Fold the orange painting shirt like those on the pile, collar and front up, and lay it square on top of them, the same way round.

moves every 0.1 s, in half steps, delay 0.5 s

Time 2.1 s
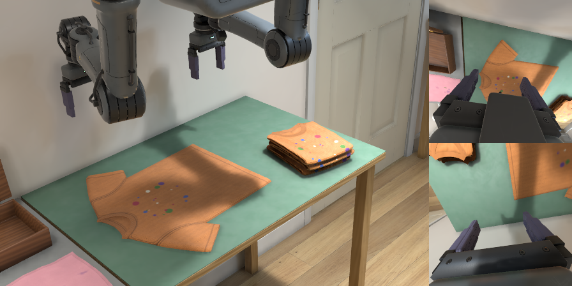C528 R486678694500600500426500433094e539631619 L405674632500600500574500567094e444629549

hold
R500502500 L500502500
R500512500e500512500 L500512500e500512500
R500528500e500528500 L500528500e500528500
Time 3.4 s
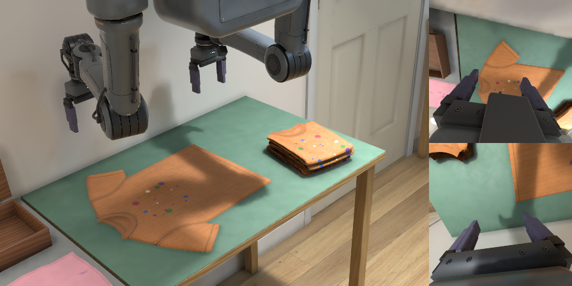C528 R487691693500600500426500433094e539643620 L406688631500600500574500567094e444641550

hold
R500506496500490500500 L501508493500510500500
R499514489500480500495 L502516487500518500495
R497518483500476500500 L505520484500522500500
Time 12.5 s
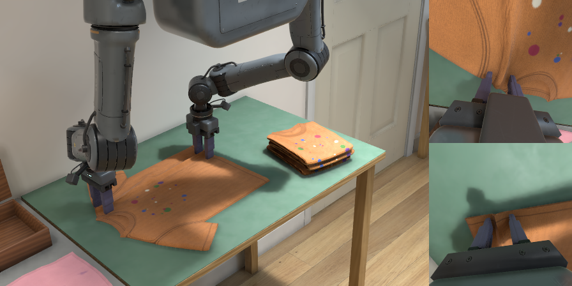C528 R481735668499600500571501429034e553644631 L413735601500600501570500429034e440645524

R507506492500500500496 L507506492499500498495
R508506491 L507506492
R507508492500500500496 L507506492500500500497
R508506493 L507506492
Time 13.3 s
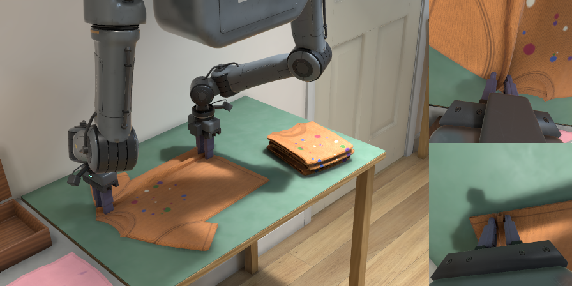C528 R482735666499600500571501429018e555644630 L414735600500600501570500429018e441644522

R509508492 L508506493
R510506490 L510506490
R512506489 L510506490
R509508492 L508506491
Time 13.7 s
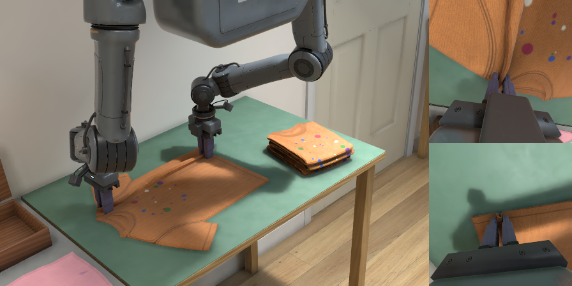C528 R483735666499600500571501429007e556644629 L415735599500600500571500429007e441644522

hold
hold
hold
hold
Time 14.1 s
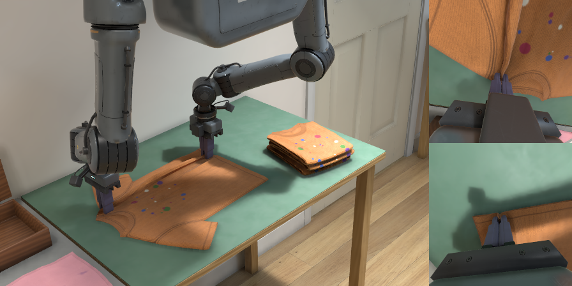C528 R483735665499600500571501429005e557644628 L416735598500600501571500429005e442644521

R507502496501502497500 L503498494
R509494495 L504492491
R510486497 L504486491
R508480498499500498500 L505480493498502501500
R507478496 L507476492
R508476493 L508474491500500500500
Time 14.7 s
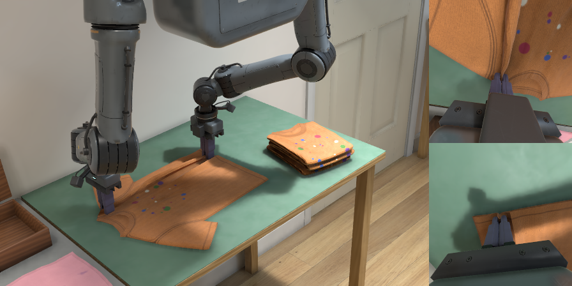C528 R484735664499600500570501429005e557644628 L416735597500600500571500429005e442644520

R514474488 L513474486
R516472484 L514474485
R517472481 L518472483
R519472480 L519470480
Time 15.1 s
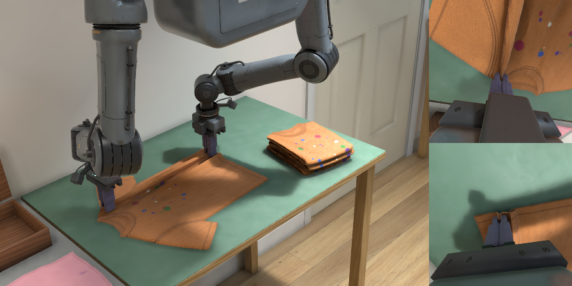C528 R486731663500600500570500429005e558644626 L417731596500600499570500429005e444644518

R522470478 L522470478
R524470477 L523470476
R524470477 L521470477
R522468478 L522468478
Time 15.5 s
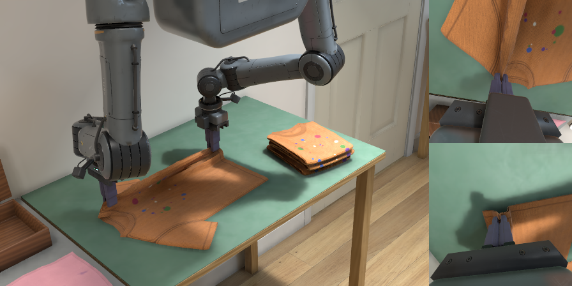C528 R489725660500600500570500429005e562644620 L421724592500600500570500429005e449643514

R522466478 L522468478
R522468478 L522468478
R524468477 L521468477
R522468478 L521468477
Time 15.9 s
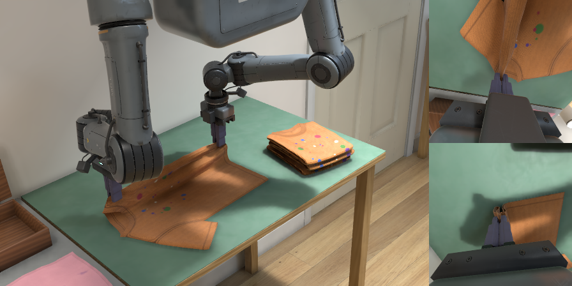C528 R494718655500600500570500429005e566642612 L425718587500600500570500429005e456642508

R521470477 L524470477
R522470478 L522470478
R522472478 L520470479
R520472479 L520472479
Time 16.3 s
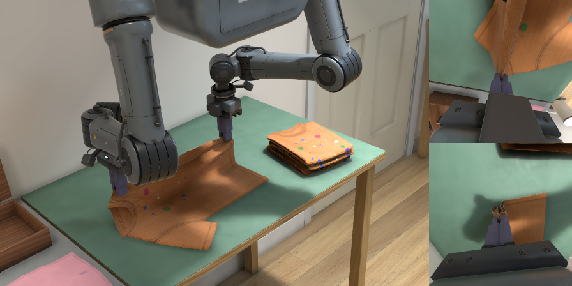C528 R499710650500600500570500429005e568640602 L430710582500600500570500429005e463639503

R520474482 L520474479
R519476480 L519476480
R517478481 L518478483
R516480484 L514480485
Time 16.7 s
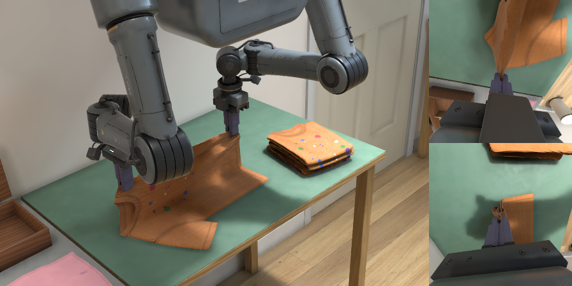C528 R504704645500600500570500429005e569637592 L435703578500600500570500429005e470636499

R514482488 L513482486
R512484489 L511484487
R510486490 L510486490
R509490492 L509490492
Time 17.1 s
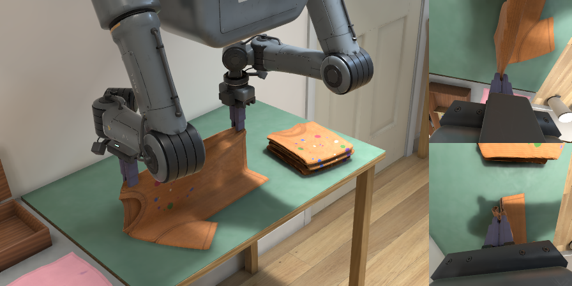C528 R507699641500600500570500429005e570635585 L439698574500600500570500429005e474633496

R505494497
hold
hold
hold
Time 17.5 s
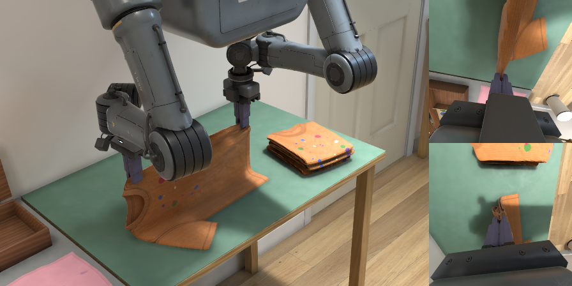C528 R511694638500600500570500429005e570631579 L442694571500600500570500429005e478629492

hold
hold
R500500500
hold
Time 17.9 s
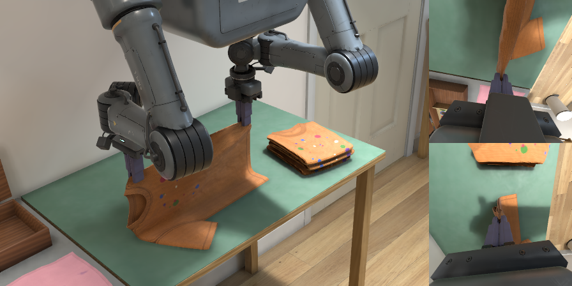C528 R511694638501600500570500429005e570630577 L443694570500600500570500429005e478629491

hold
hold
hold
hold
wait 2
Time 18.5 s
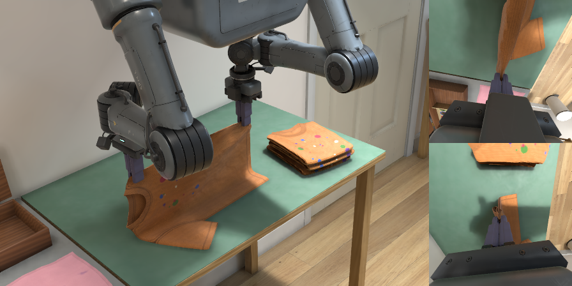C528 R511694638501600500570500429005e570630578 L443694570500600500570500429005e478629491

R498504504499500498500 L497504502
R492510507 L492508507497500499500
R488512511499500498500 L488512511496500498500
R489514513498500497500 L489514513498500497500
R487516514495500496500 L486516512498500497500
R486518512495500496500 L485518513496500498500
R484518516495500496500 L484520516494500497500
R485520518495500496500 L485520518494500494500
R482522517494500494500 L482522517494500494500
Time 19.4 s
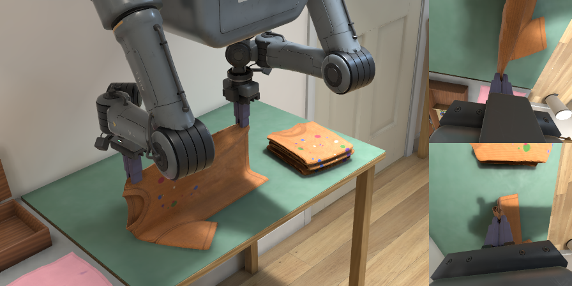C528 R509696639502600499570498429005e567633580 L441696572502600498570497429005e480631497

R484524516493500492500 L484524516493500495500
R482524517493500492500 L482524517492500493500
R481524520493500492500 L480524518493500492500
R482526521493500492500 L480526521493500492500
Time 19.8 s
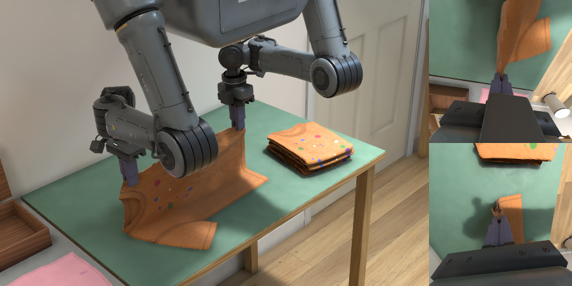C528 R506700643505600495570493429005e560637583 L438700575505600495570493429005e481635506

R481528520493500492500 L479528519492500493500
R480528521493500492500 L480526521492500493500
R480528521493500492500 L481526520492500493500
R481526520492500493500 L481528520492500493500
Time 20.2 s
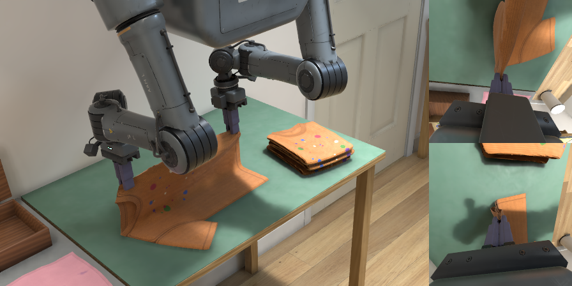C528 R502705646510599490569485430005e553641590 L434705579510599490569485430005e479639516

R481526520491500492500 L479528519491500492500
R479526519491500492500 L479526519491500492500
R480526521492500491500 L480526521492498491500
R483526519491500489500 L482526517491500492500
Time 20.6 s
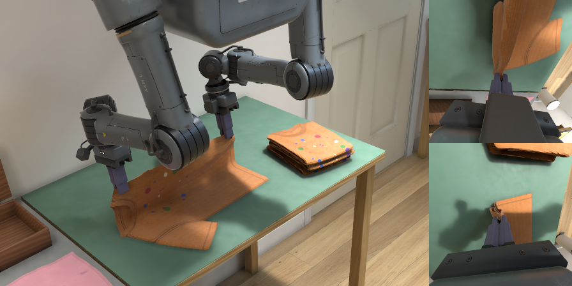C528 R498712651516597484568478431005e547644599 L430711583516597484568477431005e473643525

R483526519491500492500 L482524517491500492500
R481524520492500493500 L480524518491500492500
R482522517492500491500 L483524519492500491500
R484522516492500491500 L484522516493500492500
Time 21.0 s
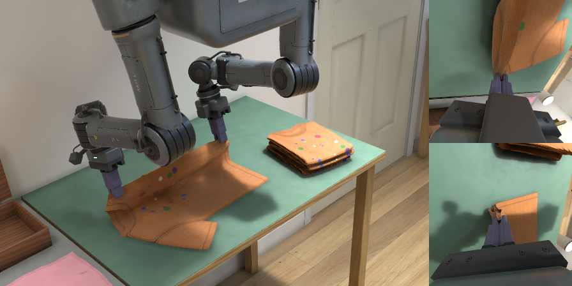C528 R493717655522595478567468432005e539645609 L425717588522595477567468433005e465645535

R484522516493500492500 L483520514492500493500
R486520515494500494500 L486518515493500495500
R486516515494500494500 L486518515494500494500
R486516512495500496500 L486516512494500494500
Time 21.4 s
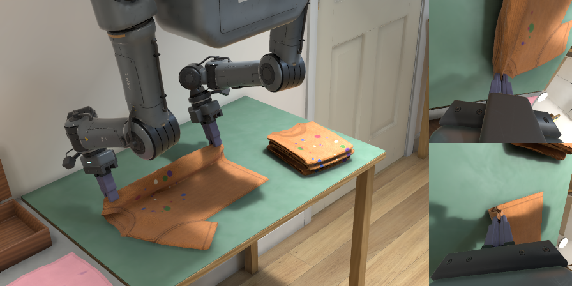C528 R490723659529591471564459435005e532645619 L421723592529591470564459435005e456645543

R488514511495500496500 L488514511495500496500
R492512509495500496500 L490512510496500498500
R493510508496500498500 L492510507498500497500
R496506505 L495506503
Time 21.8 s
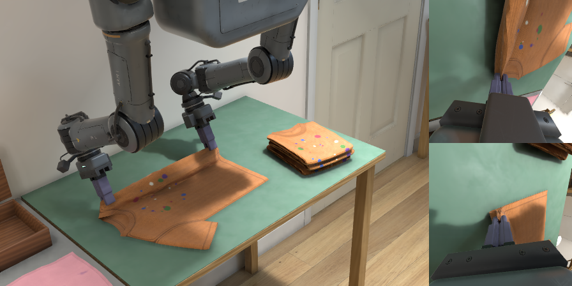C528 R487727662534588467562453437005e528644627 L418727595533588466562453438005e449645548

hold
hold
hold
hold
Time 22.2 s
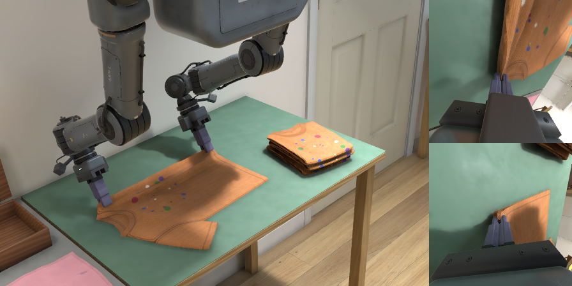C528 R484731665537585463559447439005e522641636 L416731598536585463560448439005e441643555

hold
R500500500
R500500500500500500509 L500500500499500498509
hold
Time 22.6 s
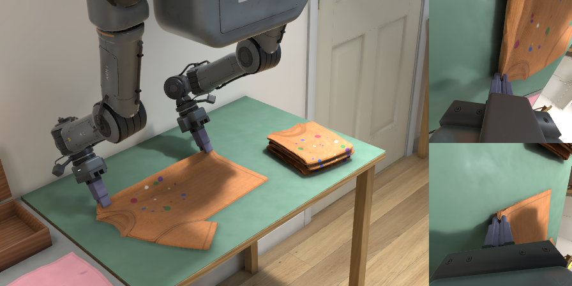C528 R484731665537585463560447439005e522641637 L415731598537585463560447439005e441643555

R498500501500500500519 L499500503498500501519
R498498501
R499498503500500500523 L497498502500500500523
R498498504 L497498502
R496498505 L498498504
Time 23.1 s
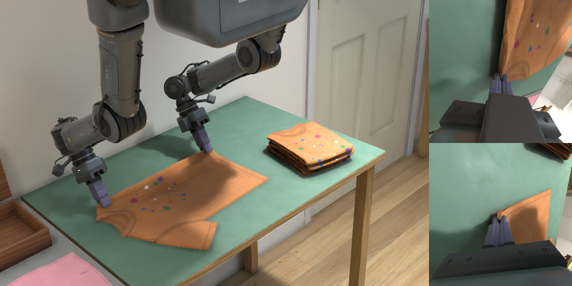C528 R484731665537585463560447439005e522641637 L415731598538585462559447440005e440643555

R494496506 L496496505
R492494507 L492494507
R489492509 L490490510
R488488511500500500503 L489486513
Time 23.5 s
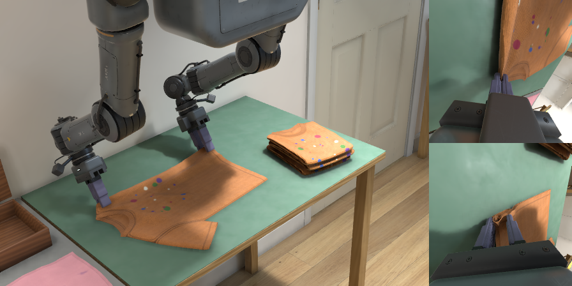C528 R483731666537585463560447439028e521641637 L415731598537585462560447440005e440643556

R487482514 L487484514501500502500
R489480513502500503506 L486482512504500502506
R490478510505500504500 L490478510505500504500
R492478507506500506504 L493476508506500506510
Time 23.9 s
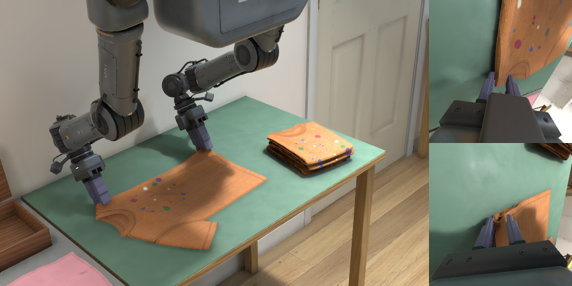C528 R481730667537585463560447439028e520640638 L413730600537585462560447440028e439642557

R494476506507500508500 L496476505507500508500
R499478503508500507500 L498478501508500507500
R500486500506500506500 L500486500505500504500
L500496500501500502500
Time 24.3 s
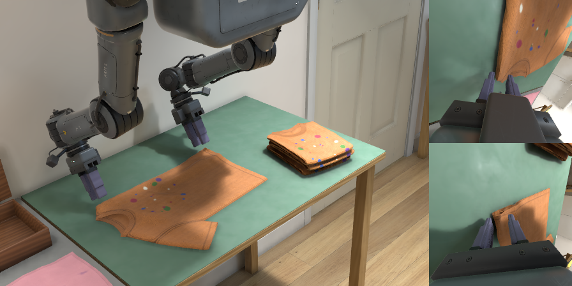C528 R479726670536586464560449439034e519640639 L411726602536586464560449439028e439642558

hold
hold
hold
hold
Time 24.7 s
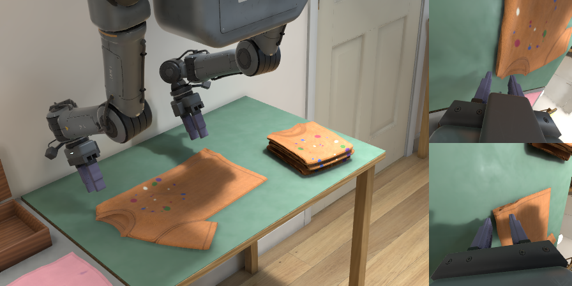C528 R478721671531590469563456436038e521642633 L410721603532589468563455436038e443643555

hold
R507494492504500502500 L508494491505500504503
R515488482507498505504 L520488482507498508504
R523488471509498508500 L533488472509498508500
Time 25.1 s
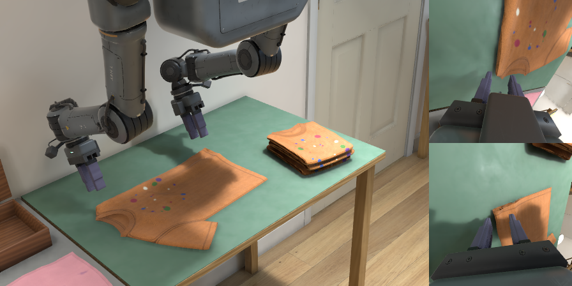C528 R478721671531590469563456436038e522642632 L410721603531590468563455436038e444643555

R523488471510498510507 L533486472510498510503
R526490469511498512500 L533490470511498512500
R532496463511498512500 L538496465512500514500
R539500460511500512500 L542500460511500512500
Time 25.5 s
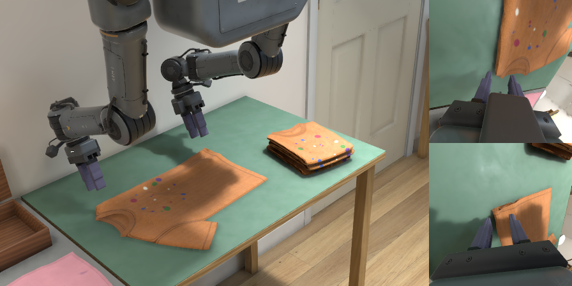C528 R479720670529591471564458435038e523643631 L411720602529591470564458436038e446644553

R541502459511500512503 L543502458513500511503
R544504459511500512500 L543504458514500513500
R547506457512500514500 L544506457512500514500
R546506456512500514500 L543506458511500512500
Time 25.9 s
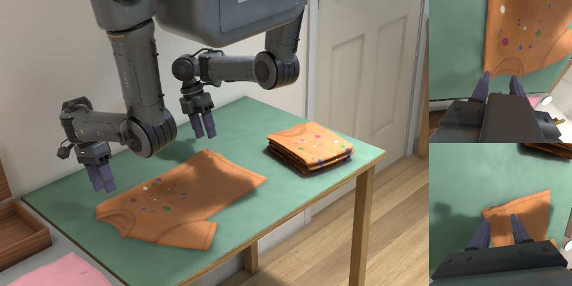C528 R485717662521596480568471433045e535646615 L419717595520596480569471433045e460645538

R544508459511500512500 L542508460510500510500
R538512465509500508500 L539510464509500508500
R536516466507500508503 L536516466508500507503
R532520468504500507500 L532520468507500505500
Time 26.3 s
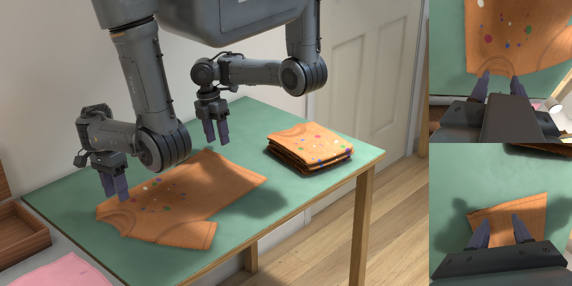C528 R495718653512599489570484431048e553644605 L429718585511599489571485431048e466643518

R529524470504500507500 L529524470506500506500
R525522475506500506500 L525524475505500504500
R521520481505500504500 L520520479504500502500
R513512490 L513512490
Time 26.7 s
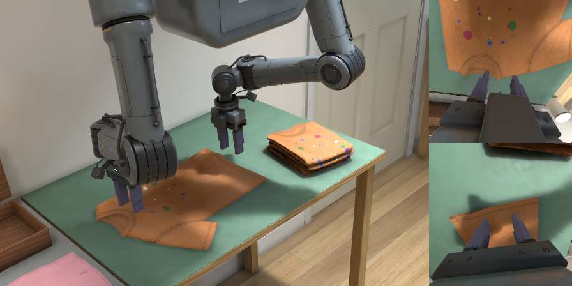C528 R504721645505600497571494430048e574639607 L438720577504600496571495430048e458637498

R504504495 L502504496501500502500
hold
hold
R500506500 L501506502
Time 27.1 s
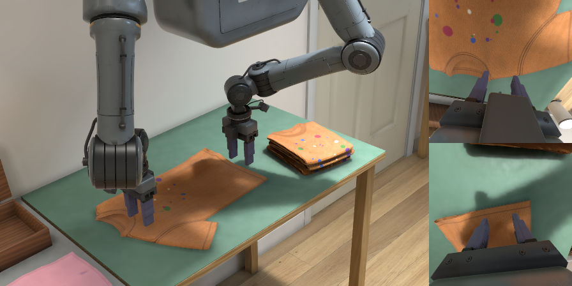C528 R510725639501600500571500430051e587633617 L444725571500600500572500430051e447633490

R501512502 L500512500
R499518503 L500518500
R500522500 L502522499502500499500
R500524500 L502524499
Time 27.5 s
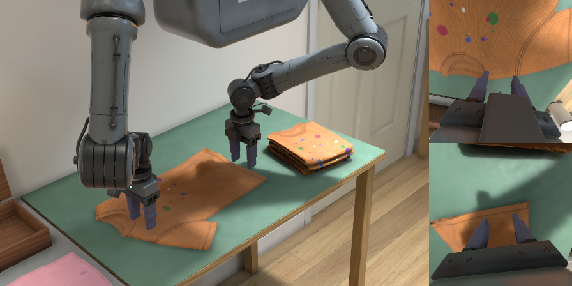C528 R510726638500600500571500430051e588633617 L444726571499600500572500430051e445632489

R500524500 L500524500
R500520500 L501520502
R500514500 L501514502
hold
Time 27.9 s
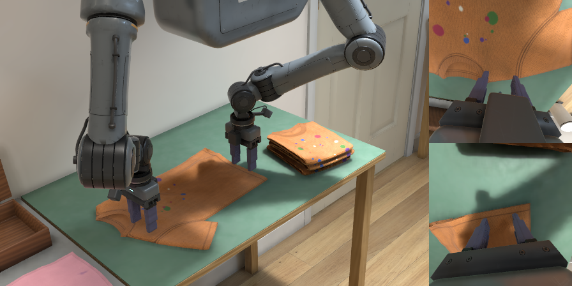C528 R510730638500600500571500430051e587633619 L444730571500600500572500430051e444633490

R500502500 L500502500499500498500
R500500500500500500497
R500500500500500500496
R500500500500500500509 L499500498500500500497
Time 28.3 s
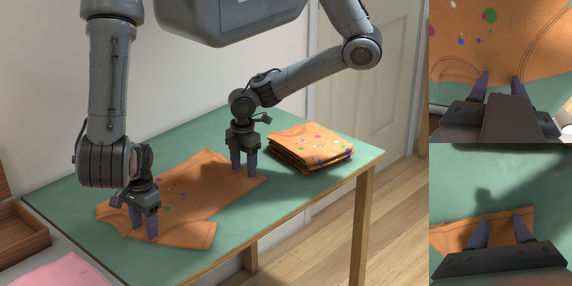C528 R510734638500600500571500430051e585634621 L444734571500600501572501430051e443634492

L499500498500500500496
L500500500500500500509
hold
hold
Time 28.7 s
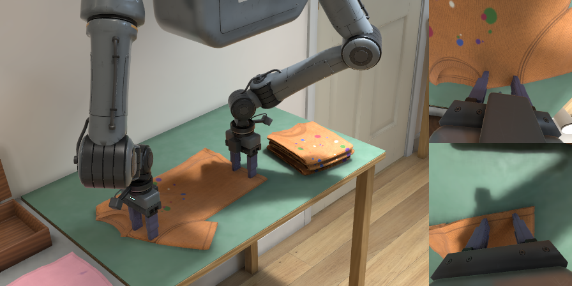C528 R510734638500600500571500430051e585634621 L444734571501600500572500430051e444634493

hold
hold
hold
hold
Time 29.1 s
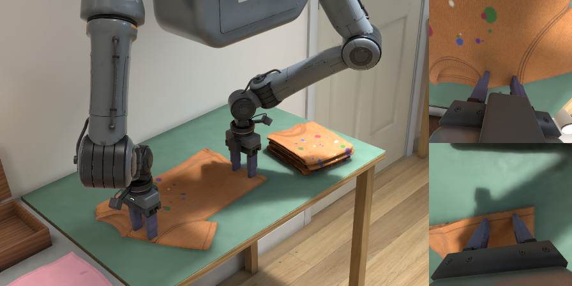C528 R510734638500600500571500430050e585634621 L444734571501600500572500430050e444634492

R500504500 L500502500
R500506500 L500504500
R498506501
R500506500
R500506500 L500502500
L500504500
hold
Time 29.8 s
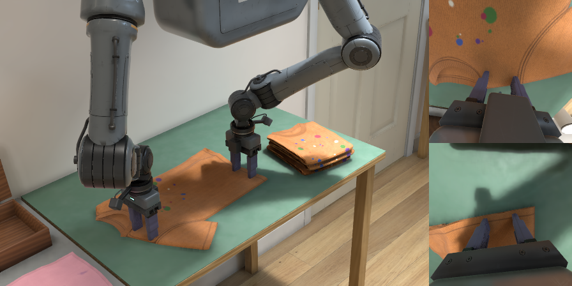C528 R510735638500600500571500430050e585634621 L444735571501600500572500430050e444634493

hold
L499504498
hold
hold
hold
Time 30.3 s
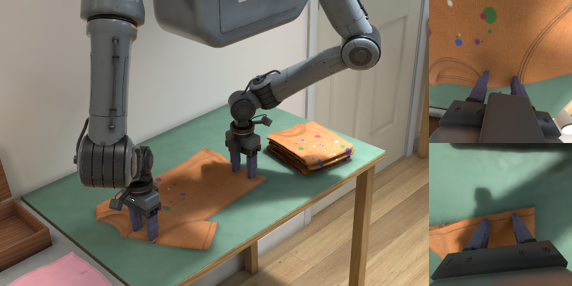C528 R510735638500600500571500430050e585634621 L444735571501600500572500430050e444634493

L500502500
hold
hold
R500504500498500501495 L500504500500500500495
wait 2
R502506499 L500502500
hold
L499504498
R502504499500500500496 L499504498500500500496
R500506500 L498504501
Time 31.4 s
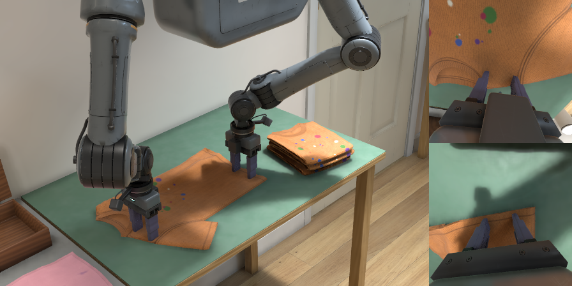C528 R510735639500600500571500430045e585634621 L444735571500600500572500430050e444634493

R498506501500500500496 L498504501500500500496
R498506504 L497504502
R498506504500500500496 L495504503500500500496
R498506504
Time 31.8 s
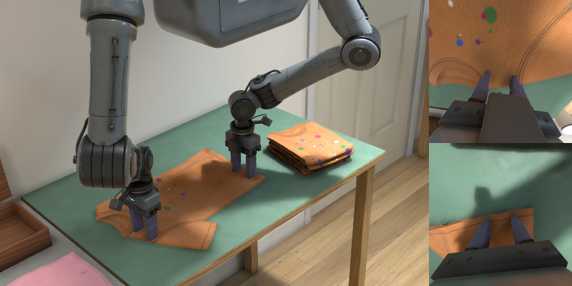C528 R510735639500600500571500430041e585634621 L444735571500600501572500430041e444634493

R497506502500500500496 L495504503500500500496
R498506504 L495504503
R498506504500500500496 L495504503498500501496
R496506505 L495506503
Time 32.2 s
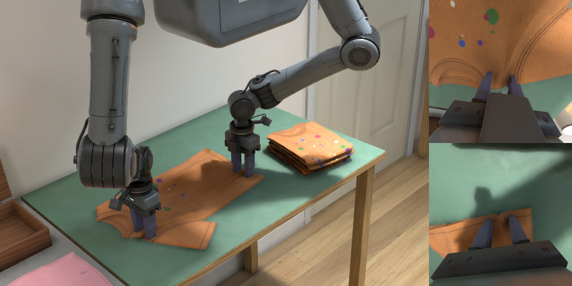C528 R509735639500600500571500430033e584635621 L444735571500600501572500430033e444635493

R497504502500500500496 L495504503500500500496
R497506502 L495504503
R497506502500500500496 L497506502500500500496
R496506505 L495504503
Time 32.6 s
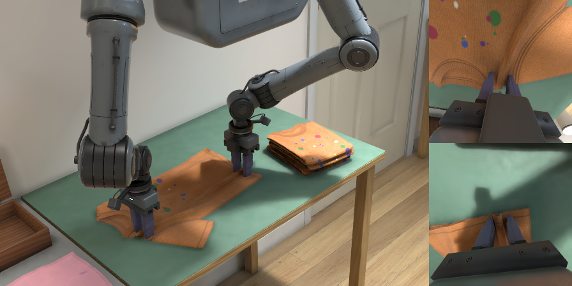C528 R509735640500600500571500430025e584635621 L443735572500600500572500430025e444635494

R496506505500500500495 L495504503500500500496
L495506503
R498504504500500500494 L495504503500500500493
R498504504500500500494 L495504503500500500493
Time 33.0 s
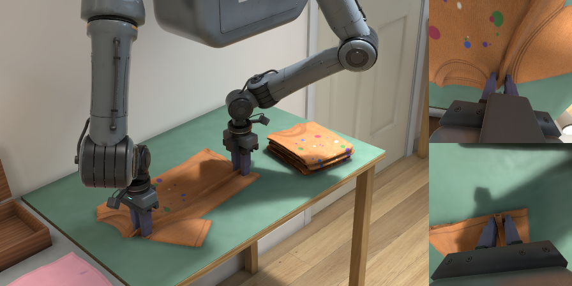C528 R508735640500600500571500430018e583635621 L442735573500600501572500430017e444635494

R496506505 L495506503
R494506506 L493506504
R494504506 L491504505
hold
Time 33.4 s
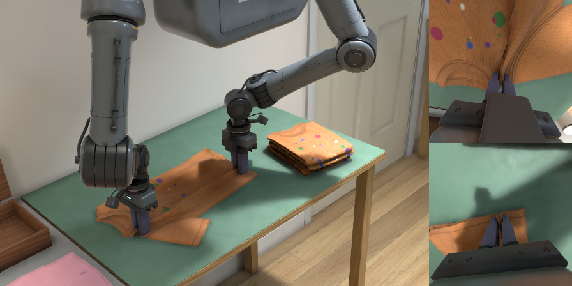C528 R507735641500600500571500430005e582636621 L441735574500600501571500430005e444636495

R499506503
hold
hold
hold
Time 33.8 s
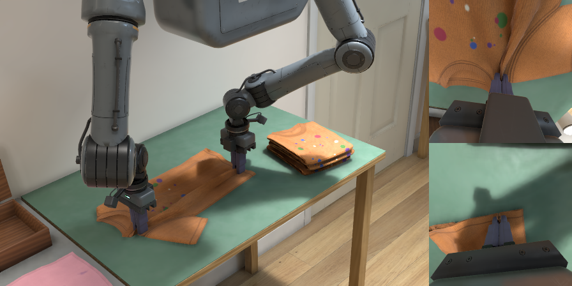C528 R506735642500600500571500430005e581636622 L440735575501600501571500430005e444636496

R499498503 L496498500
R498492505 L492492502498500501500
R495486507 L491486505
R493480508498500501500 L491480508
R492476509 L491476508
R490474510 L487474510499500503500
